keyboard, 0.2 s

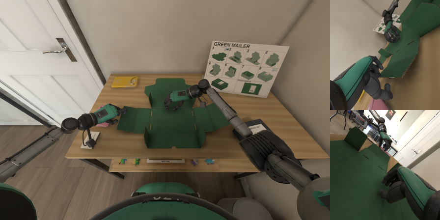R 34 496 418, -33 94 2, -95 -33 -1, 19, tips 15 31 123, 21 65 126, 4 65 125, -12 65 122, -28 67 109. L -238 487 352, 20 86 48, -75 44 -49, 30, tips 16 -16 107, 16 -78 108, 6 -44 74, -10 -40 66, -21 -39 60. Base. Head 1 45. Camera 518, 0 77 63, 100 0 0

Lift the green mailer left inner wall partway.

R> z17 L> d6
